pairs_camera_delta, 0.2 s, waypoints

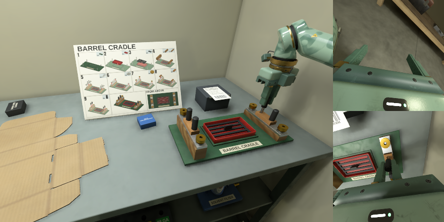R 363 -36 549, 0 83 55, 96 -15 22, 17. L -285 941 138, 29 88 -38, -82 2 -57, 110. Base. Head -14 34. Camera 1238, 0 -83 -56

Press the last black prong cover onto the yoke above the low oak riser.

R: position x=-1 y=+4 z=+3 rotation rx=+0.1 ry=+0.0 rz=+0.0 grip=-17 | L: position x=+0 y=+0 z=+0 | base forward=+0 left=+0 turn_left=+0.0
